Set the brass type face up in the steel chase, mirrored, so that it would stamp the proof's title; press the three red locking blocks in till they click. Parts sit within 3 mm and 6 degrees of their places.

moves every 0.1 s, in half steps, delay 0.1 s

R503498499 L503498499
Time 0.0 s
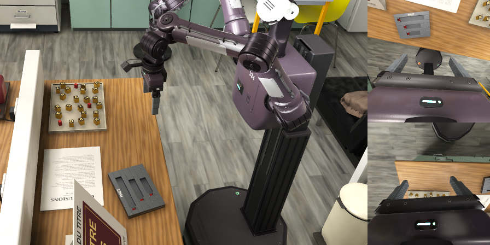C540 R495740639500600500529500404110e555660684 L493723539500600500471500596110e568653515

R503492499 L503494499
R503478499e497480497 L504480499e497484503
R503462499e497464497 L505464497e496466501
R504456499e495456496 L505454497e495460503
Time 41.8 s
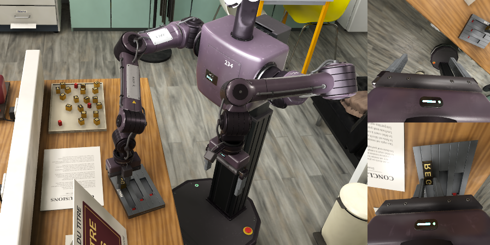C540 R474796510500600500590500544021e473696579 L549728461500600500433500575110e618654490

R500502504
hold
hold
R500500504500500500510
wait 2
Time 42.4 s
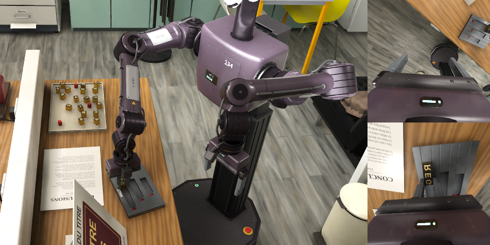C540 R474797510500600500590500544021e473696579 L549728461500600500433500575110e618654490

hold
R502496502
R502490502
R502482502
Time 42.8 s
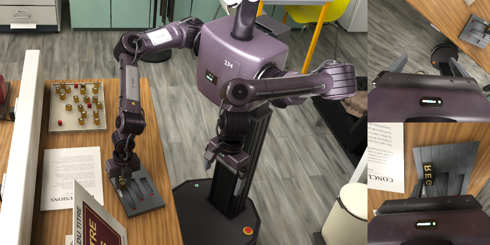C540 R474797510500600500590500544031e473696579 L549728461500600500433500575110e618654490

R499474506
R496468514500504500500
R484466532500512500500
R473472555500520500500
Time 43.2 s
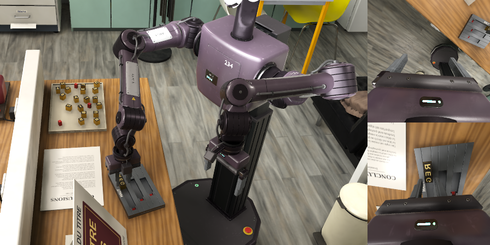C540 R473792511500600500590500543031e472693580 L549728461500600500433500575110e618654490

R456484583500530500500e453486571
R445492604500538500500e449488591
R440496616500542500500
R438498619500544498500
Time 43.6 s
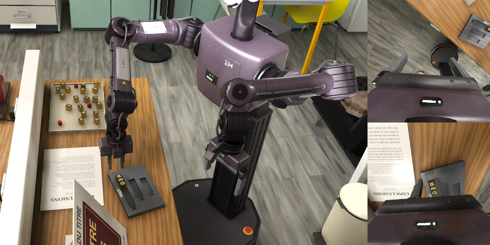C540 R463788531499600500598501519031e459690603 L549728461500600500433500575110e618654490

R437500621500546498500
R437500621500546500500e481502609
R437500621500546500500
R438498619502544500500
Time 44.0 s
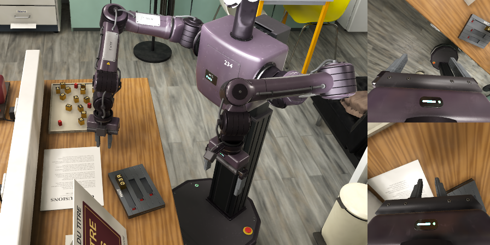C540 R450788554500600500599500488031e454691623 L549728461500600500433500575110e618654490

R438498619502544500500
R438498619500546500500e513512592
R439500620500546500500e520508587
R438500619500544500500
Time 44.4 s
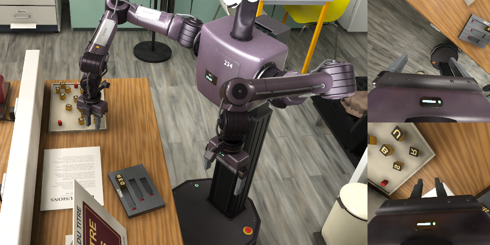C540 R434788583500600500587500451031e457693652 L549728461500600500433500575110e618654490

R440500616502544500500
R443500610502542500500
R453504589500534500500
R466506566500524500500
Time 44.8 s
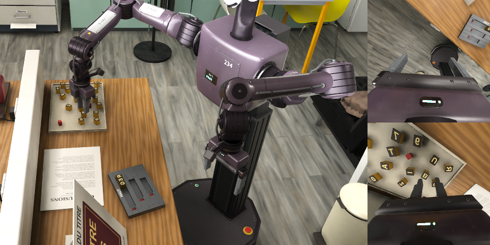C540 R421788608501600500567499425031e463698666 L548728461500600500433500575110e618654490

R481508538502514502500
R494508515502506502500
R502506504
R502504500
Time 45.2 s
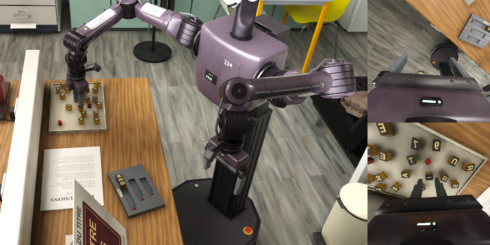C540 R417791615500600500559500420031e464699668 L548728461500600500433500575110e618654490

hold
hold
hold
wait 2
R504496498
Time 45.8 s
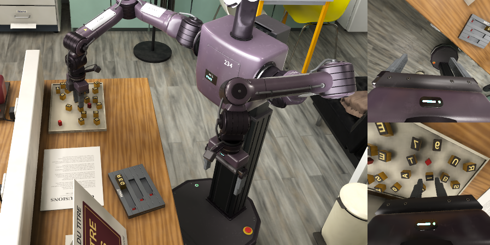C540 R417791615500600500560500420031e464699668 L548728461500600500433500575110e618654490

R506496497
R504498498
hold
hold
R504506500500502500500
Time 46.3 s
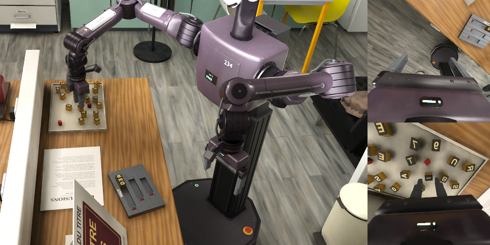C540 R418791615500600500560500420031e463699668 L548728461500600500433500575110e618654490

R504516500
R502520502
R502520500
R502516500
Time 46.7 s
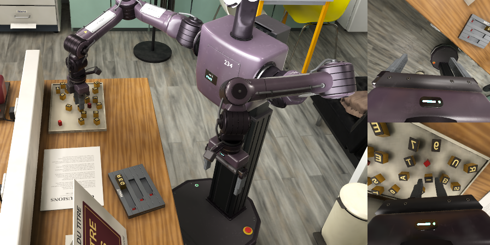C540 R418794615500600500559500419031e463699668 L548728461500600500433500575110e618654490

R502510500
hold
hold
hold
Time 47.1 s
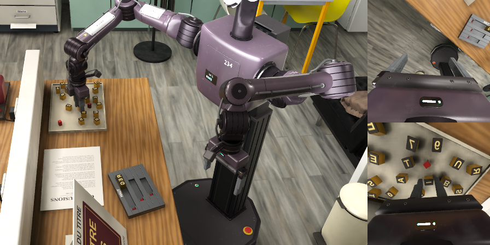C540 R418797615500600500559500419031e463700667 L548728461500600500433500575110e618654490

R502498500500500500469
hold
hold
hold
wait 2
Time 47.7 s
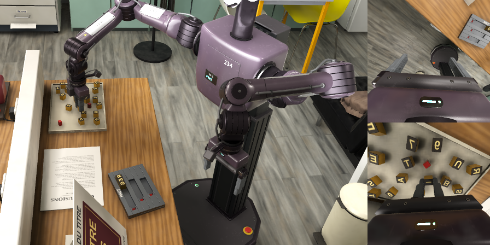C540 R418797615500600500559500419021e463700667 L548728461500600500433500575110e618654490

R502494500e498492498
R502486500e498488496
R502472500
R504462500
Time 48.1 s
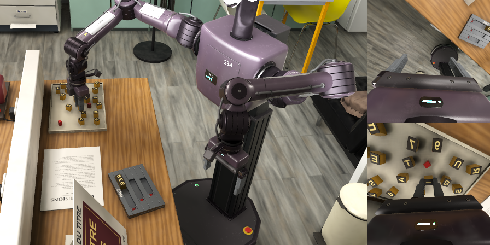C540 R418795615500600500559500419021e463698667 L548728461500600500433500575110e618655490

R507460493500498500500
R512466481500492500500
R525474457500484500500
R541486428500474500500
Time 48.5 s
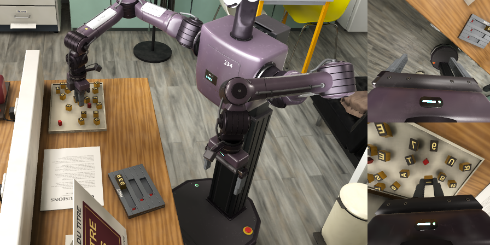C540 R419788613500600500561500421021e464698668 L548728461500600500433500575110e618654490

R553496406500466500500
R562498388500460500500
R566498381500456500500e468478410
R567496379500456500500e473476404
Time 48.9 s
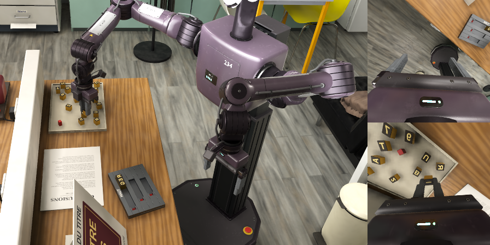C540 R431787590500600500581500442021e457693652 L548728461500600500433500575110e618654490

R566496381498456500500e478486393
R566498381498456500500e487488392
R566498381498456500500e496488385
R566498383500456500500
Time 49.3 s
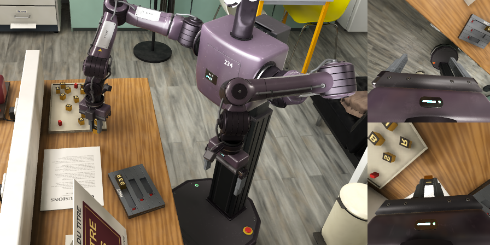C540 R445787563500600500596500472021e454690629 L549728461500600500433500575110e618654490

R564496381500456500500
R566498381498456500500
R566498383498458500500e536500381
R564498383498458500500e551496379
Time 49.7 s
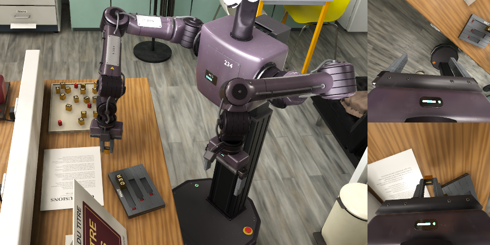C540 R460787537500600500600500506021e459690602 L549728461500600500433500575110e618654490

R562498386500458500500
R559500394500460500500
R549502413498466502500
R533504439498476502500
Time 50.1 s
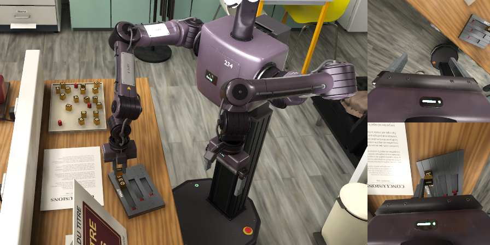C540 R473787512500600501593499536021e473691580 L549728461500600500433500575110e618654490

R520506468498486500500
R507506491
R500506500
R500504504
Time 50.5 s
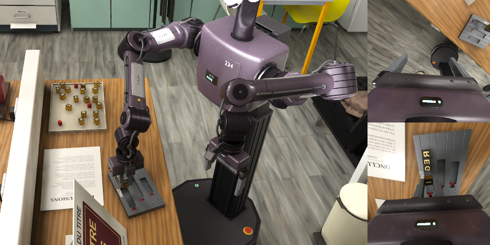C540 R477789505500600500589500545021e477693575 L549728461500600500433500575110e618654490

R502502504
hold
hold
hold
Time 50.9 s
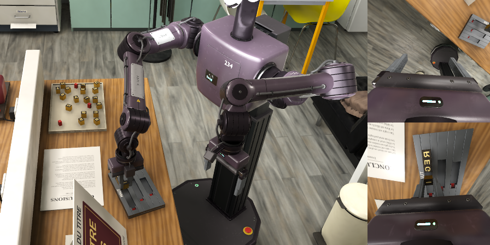C540 R477790505500600500590500544021e477693575 L549728461500600500433500575110e618654490

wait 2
R500498504
R499498506
R499498508
R499498506
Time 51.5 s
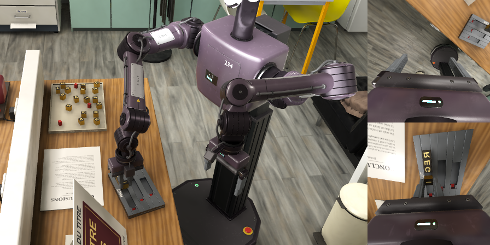C540 R477790505500600500590500544021e476693576 L549728461500600500433500575110e618654490

hold
hold
R500504502
R500510504
R501514506
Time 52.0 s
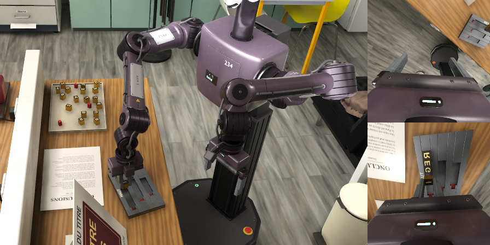C540 R476791505500600500590500544021e476694575 L549728461500600500433500575110e618654490

R499516506
R499516506
R499516506
R499514506
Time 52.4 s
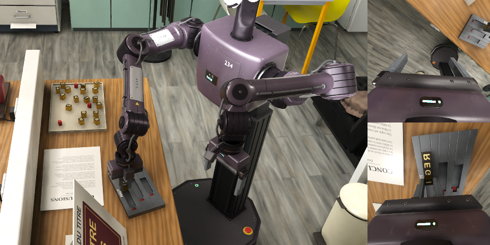C540 R476794506500600500590500544021e476696575 L549728461500600500433500575110e618654490

R499510506
R500506504
R500502504
hold
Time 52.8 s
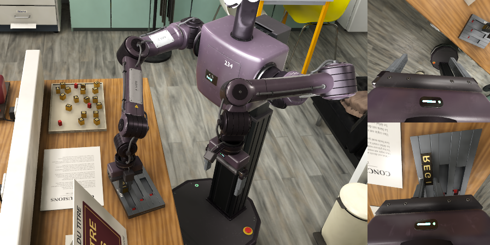C540 R476797506500600500590500544021e476698575 L549728461500600500433500575110e618654490

hold
R500500504500500500512
hold
hold
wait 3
